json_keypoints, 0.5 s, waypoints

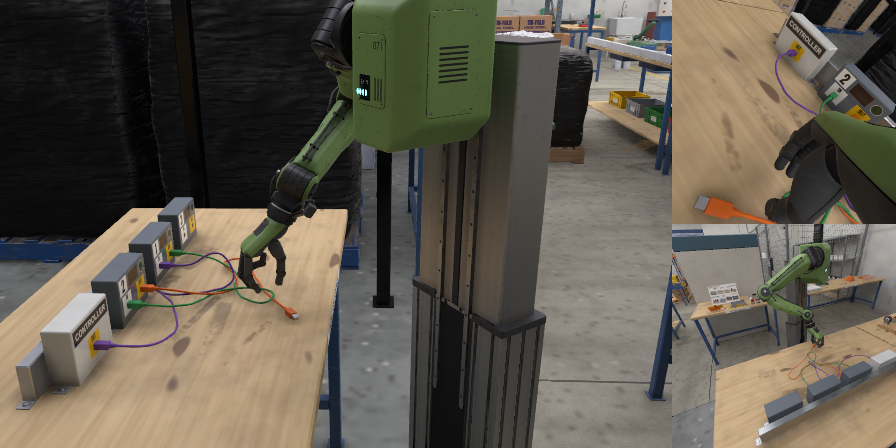R 194 -303 67, -12 5 -99, 98 -18 -12, 32, tips 15 23 124, 24 70 125, 6 70 125, -10 40 66. Base. Camera 671 824 645, -47 -81 -35, -86 50 -2
{"arm": {"points": [207.7, -308.5, 185.7, 168.4, -298.3, 69.8, 219.2, -307.9, 63.4], "thumb": [15.3, 23.0, 124.4], "index": [23.6, 70.0, 125.3], "middle": [6.0, 70.2, 125.4], "ring": [-9.9, 39.8, 65.6]}, "base": [0.0, 0.0, 0.000]}

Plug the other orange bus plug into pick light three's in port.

{"arm": {"points": [177.3, -279.6, 190.5, 142.7, -279.3, 72.7, 194.1, -273.2, 69.1], "thumb": [15.0, 22.5, 124.3], "index": [23.6, 70.4, 125.4], "middle": [6.1, 70.6, 125.2], "ring": [-9.9, 40.2, 64.9]}, "base": [0.1, 0.0, 0.000]}
